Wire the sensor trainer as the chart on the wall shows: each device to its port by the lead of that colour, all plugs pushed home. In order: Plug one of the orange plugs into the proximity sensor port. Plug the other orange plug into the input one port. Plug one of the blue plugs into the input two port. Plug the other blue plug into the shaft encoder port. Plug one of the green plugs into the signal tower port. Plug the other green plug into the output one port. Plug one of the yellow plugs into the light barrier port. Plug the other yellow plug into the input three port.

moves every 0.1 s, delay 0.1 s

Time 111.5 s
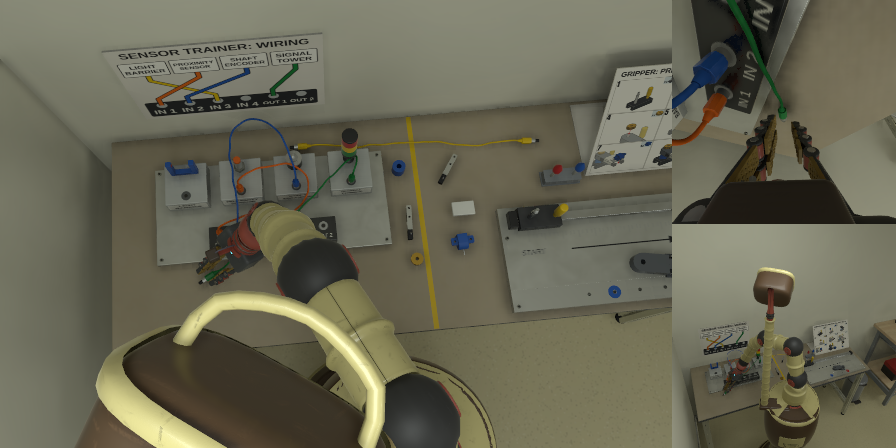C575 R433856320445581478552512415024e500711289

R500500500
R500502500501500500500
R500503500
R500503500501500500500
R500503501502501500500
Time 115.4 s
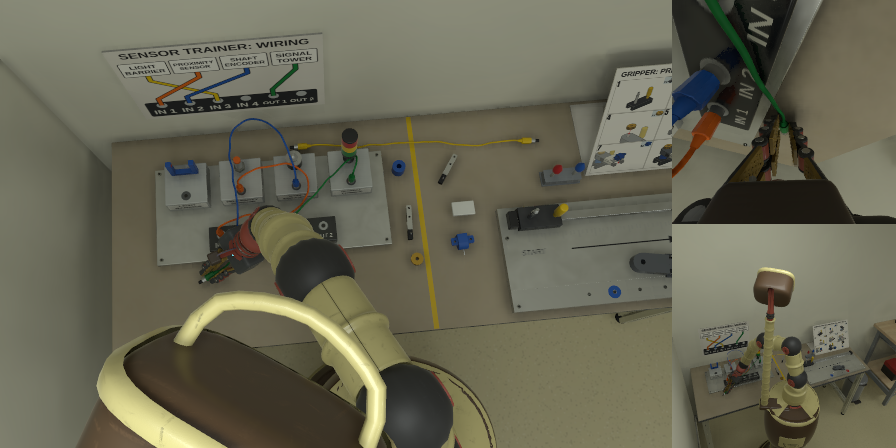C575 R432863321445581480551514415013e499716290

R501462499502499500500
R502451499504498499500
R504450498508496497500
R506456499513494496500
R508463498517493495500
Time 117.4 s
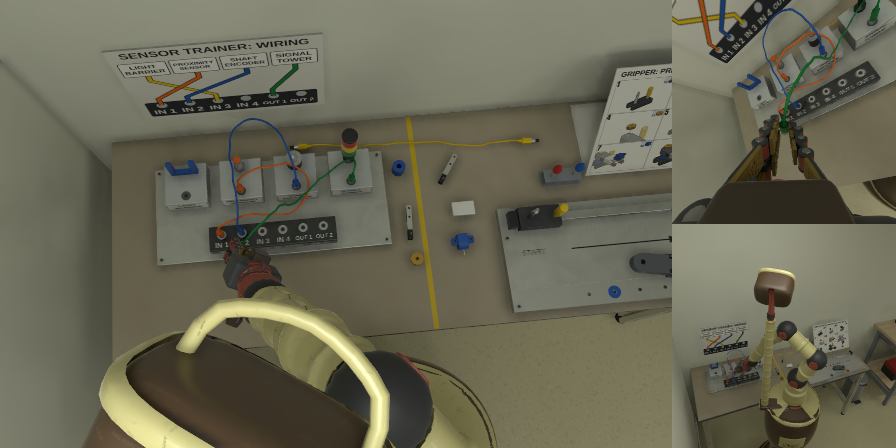C575 R456810322470580552587545480013e517666249

R527492513518496489500
R528496515517497488500
R529503516516497487500
R528510517515496485500
R526519517513496484500
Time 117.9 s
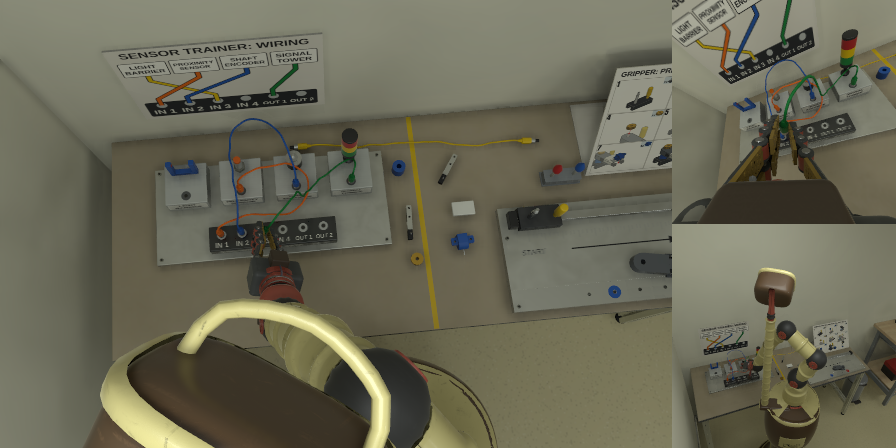C575 R470808330479567571595531499013e515667250

R524529516511496483500
R520538514509496484500
R517546513506496487500
R515550512503497491500
R514551510
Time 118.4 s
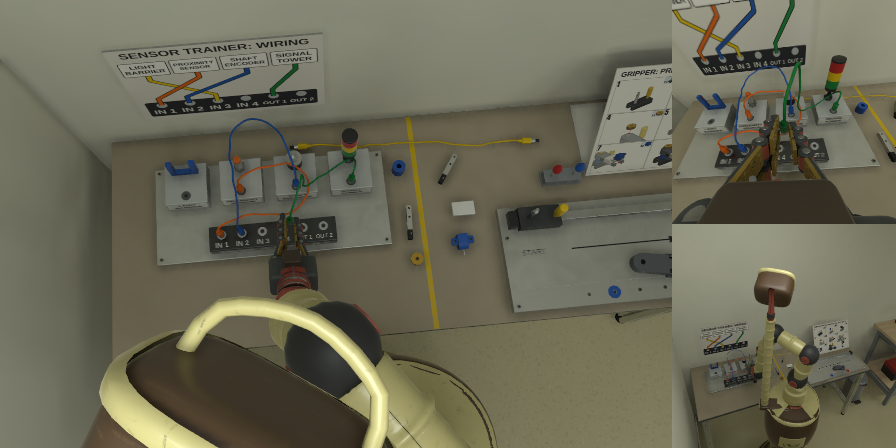C575 R481824339490558581600504509013e504683265

R511546507
R507537503e488536526
R504523500e489523520
R502511499
hold
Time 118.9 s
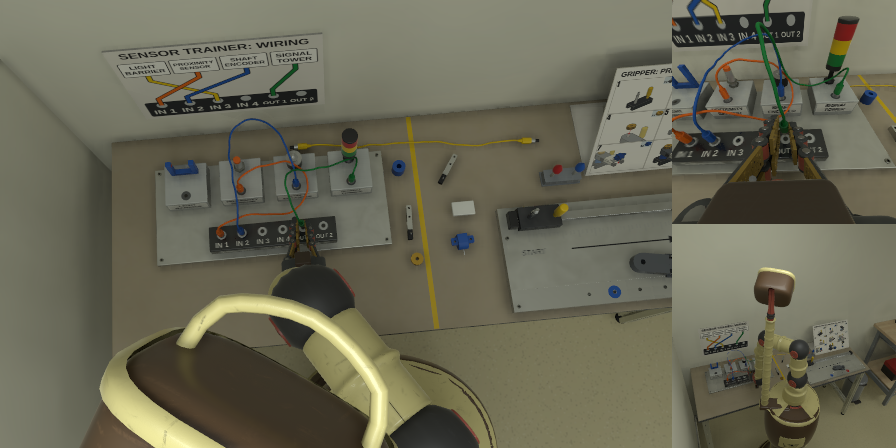C575 R485846343492557581599500510013e498702279

hold
hold
R501499499498500500500
R501499500496500500500
R501498501494500501500
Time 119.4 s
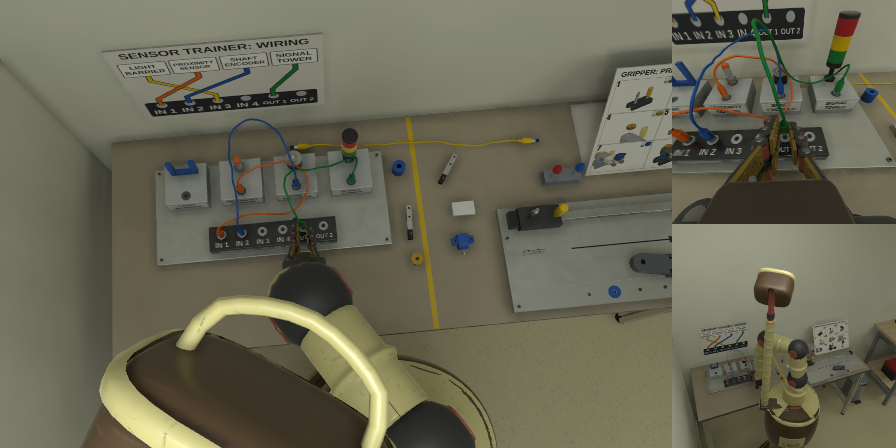C575 R485846343491558581599500511013e498703280

R502498501493501501500
R501498501492501500500
R501499501492500500500
R501500500494500500500
R501502499
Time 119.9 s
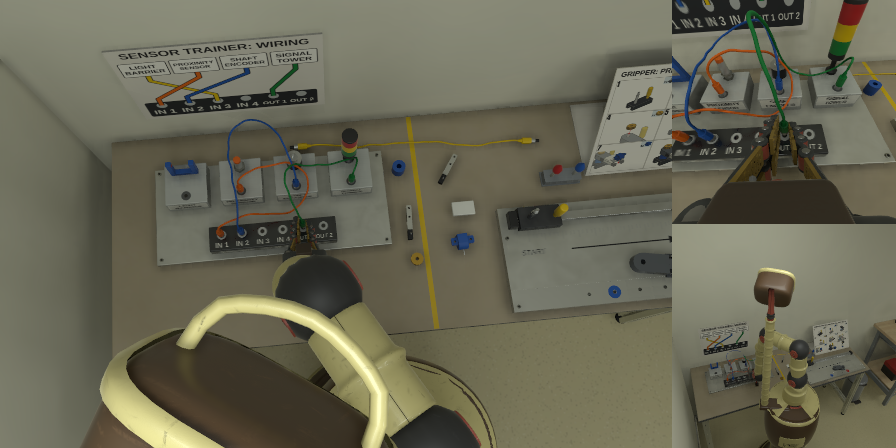C575 R485847344492568573599502510013e501697281

R501503499
R501503499
R501504499
R501504498
R501504498
